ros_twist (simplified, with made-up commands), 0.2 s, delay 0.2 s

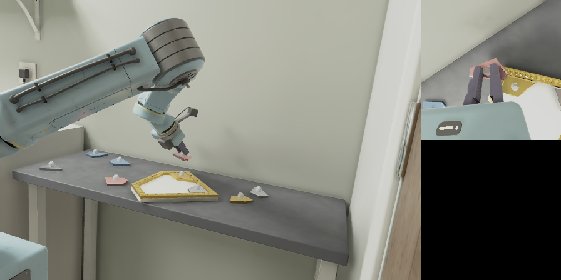R 655 -161 82, 66 -25 -71, -37 -93 -1, 14. Camera -265 -555 329, 93 31 -20, 34 -94 9

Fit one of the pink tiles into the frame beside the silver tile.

twist: {linear: {x: -0.056, y: -0.027, z: 0.000}, angular: {x: 0.01, y: -0.01, z: -0.72}}
gripper: {position: 0.000}
